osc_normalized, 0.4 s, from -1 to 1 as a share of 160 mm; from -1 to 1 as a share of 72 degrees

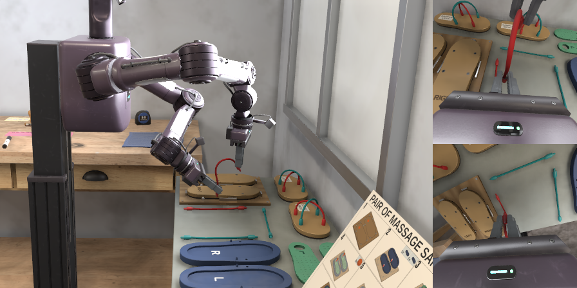R 485 -86 179, -1 12 -99, -30 -95 -11, 10. L 423 -73 84, 79 3 -61, 4 -100 1, 10. Base. Camera 278 -1625 657, 8 96 -26, 100 -8 4

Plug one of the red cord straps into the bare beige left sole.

[0.098, 0.339, -0.109, 0.084, 0.048, -0.207, 0.99, 0.034, 0.421, 0.056, -0.003, 0.010, 0.040, 0.99, 0.000, 0.000, 0.000]
